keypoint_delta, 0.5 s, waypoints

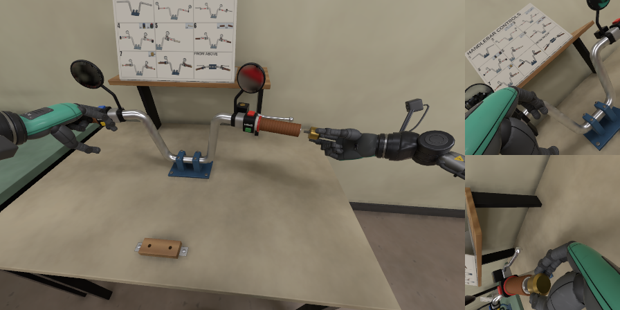R 233 271 395, -97 -14 20, 2 75 66, 26, tips 15 26 124, 24 67 125, 7 69 124, -10 43 56, -22 42 51. L -330 248 349, 18 88 44, -34 47 -81, 51, tips 15 -14 125, 24 -79 126, 6 -80 125, -10 -40 66, -21 -40 60. Base. Head 3 34. Camera 525, 0 66 75, 100 1 0

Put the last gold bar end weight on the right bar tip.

R495498498500513517501491497t506530489i496481493m499484493r500500500l500500500 L500500500501498503498502496t500500500i500500500m500499500r500500500l500500500 B500500500
